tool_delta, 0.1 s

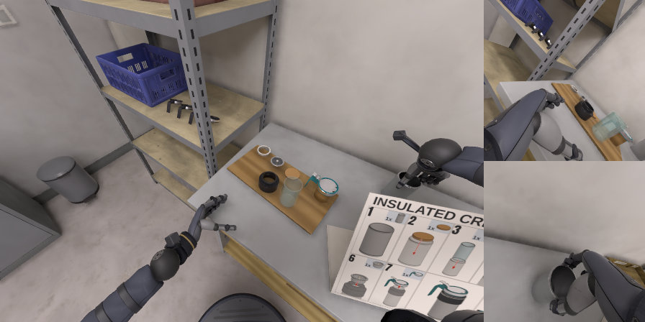R 575 516 373, 0 100 0, 91 0 41, 66, tips 15 6 125, 24 87 126, 6 87 126, -10 40 66, -21 39 60. L -46 556 279, 93 19 30, 31 0 -95, 96, tips 15 9 124, 21 -103 125, 4 -103 125, -12 -104 122, -28 -102 103. Camera 616, 0 74 67, 100 0 0

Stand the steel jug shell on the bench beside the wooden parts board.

R500500500500500500497t500503500i500498500m500498500r500500500l500500501 Lt500500500i500501500m500500500
